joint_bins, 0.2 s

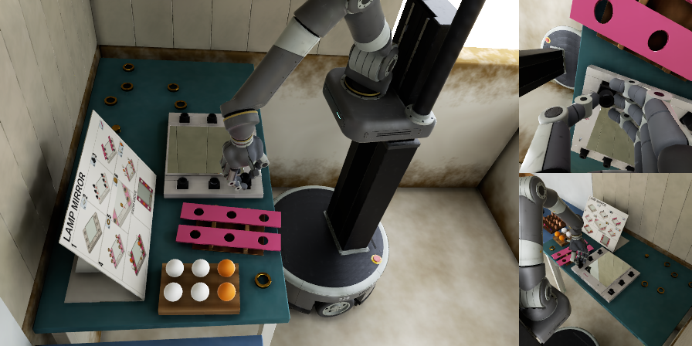R joints -38 35 -16 113 -4 52 -4, 463 177 915, -16 -12 -98, 98 11 -18, 21, tips 0 -21 175, 30 15 176, 0 23 179, -30 16 176. Torso joints 813. Base. Camera 731 1059 1923, -23 -64 -73, -97 22 11

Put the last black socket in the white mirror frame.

128 128 128 128 128 128 128 10 128 128 128 128 128 128 128 128 128 128 128 128 128 128 128 128
